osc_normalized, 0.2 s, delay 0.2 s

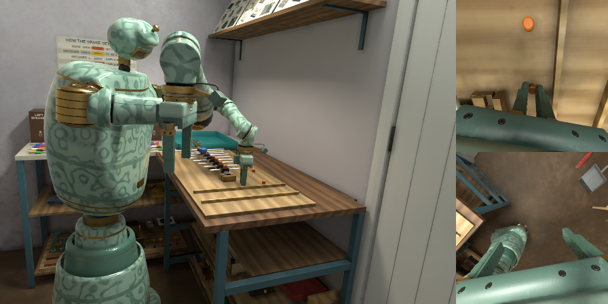R 412 -390 271, 0 0 -100, 0 -100 0, 110. L 505 222 32, 0 0 -100, 27 -96 0, 15. Base. Camera 597 -1003 440, -13 97 -23, 99 14 6

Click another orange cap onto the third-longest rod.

[0.000, 0.000, 0.000, 0.000, 0.000, 0.000, -1.00, -0.074, 0.102, 0.195, 0.000, 0.000, 0.000, 1.00, 0.000, 0.000, 0.000]
